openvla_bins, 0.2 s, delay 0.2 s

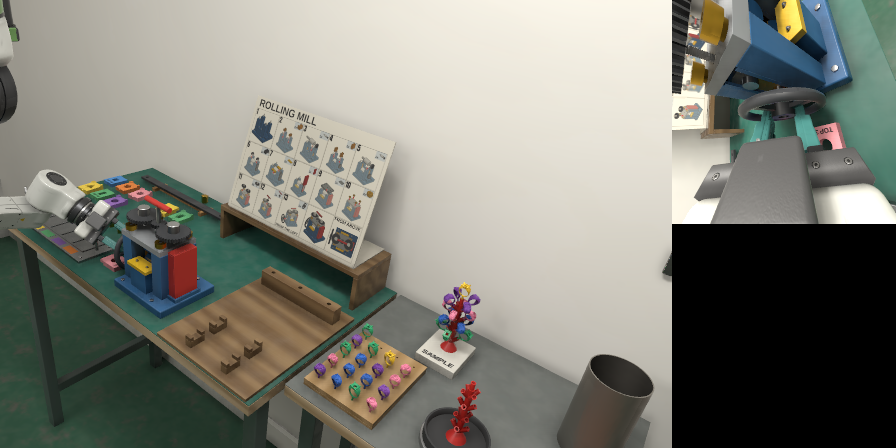R -486 54 1259, 78 59 22, -53 80 -27, 31. Base. Camera 741, 12 -88 -46

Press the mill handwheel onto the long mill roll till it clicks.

131 129 126 128 128 128 0 128 128 128
